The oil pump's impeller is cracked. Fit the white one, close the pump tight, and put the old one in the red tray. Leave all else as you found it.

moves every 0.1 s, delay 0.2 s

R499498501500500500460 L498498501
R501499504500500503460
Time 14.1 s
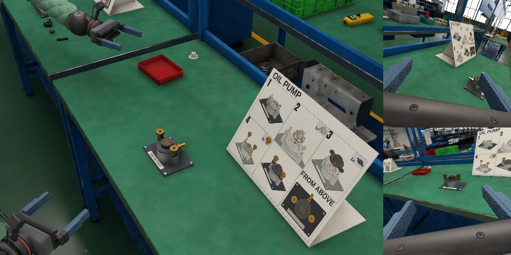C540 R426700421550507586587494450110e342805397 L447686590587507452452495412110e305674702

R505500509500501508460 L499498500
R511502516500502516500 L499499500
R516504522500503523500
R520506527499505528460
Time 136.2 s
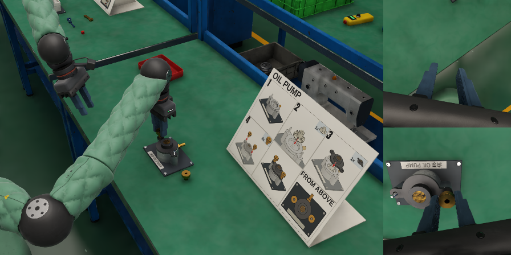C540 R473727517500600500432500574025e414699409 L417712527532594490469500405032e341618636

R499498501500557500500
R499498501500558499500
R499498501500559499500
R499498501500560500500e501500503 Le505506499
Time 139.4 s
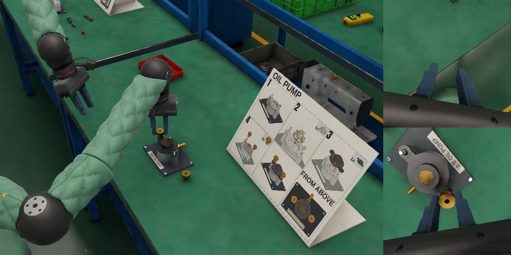C540 R473728517500600500400500499029e414696408 L417712527532594490469500405032e341618636

R498497501500496500500
R498497501500477500500
R499497501500456500500e502502504
R499498500500444500500
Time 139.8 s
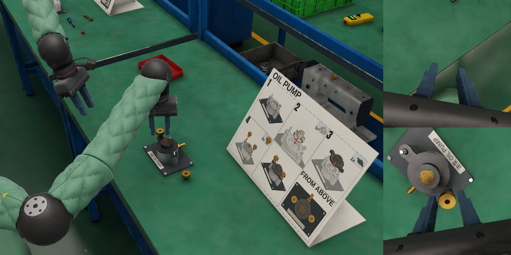C540 R473728517500600500400500494034e414697408 L417712527532594490469500405032e341618636

R499498500500441499500
R498499501500441499500
R499498501500442500500e502501504
R499497501500441500500
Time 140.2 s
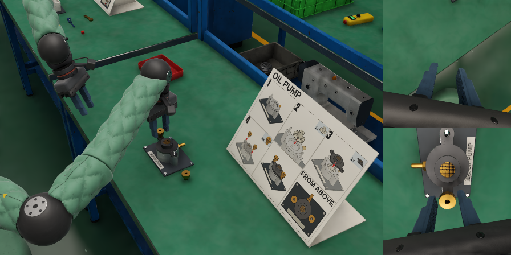C540 R473728516500600500433500425034e414697408 L417712527532594490469500405032e341618636

R499497500500441500500
R498499500500441500500
R499498501500441500500
R499497501500442500500
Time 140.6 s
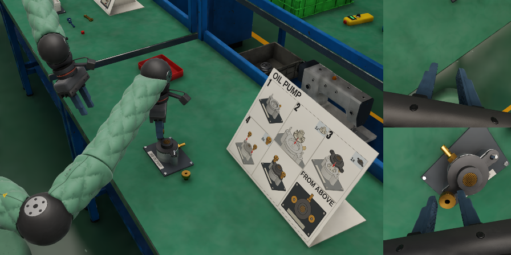C540 R473728517500600500511500401034e414697408 L417712527532594490469500405032e341617636

R498497501500440500500e502502504
R498498500500441500500
R498498500500441499500
R499498501500442500500
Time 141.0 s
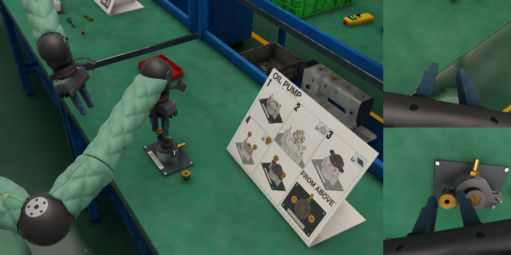C540 R473727517500600500581500442034e414698408 L417712527532594490469500405032e341617636

R499498501500442500500e502502504
R499498501500442500500
R499498500500441500500
R499498500500441500500
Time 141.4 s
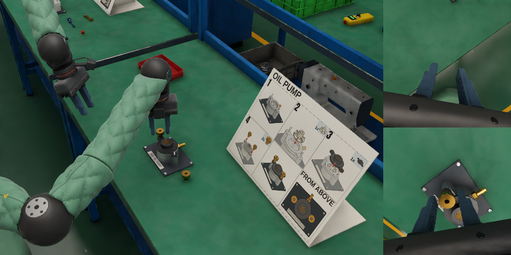C540 R473727517500600500598500521034e414698409 L417712527532594490469500405032e341617636

R499498501500442500500e502502504
R498498501500442500500
R498498501500442500500
R499499500500441500500
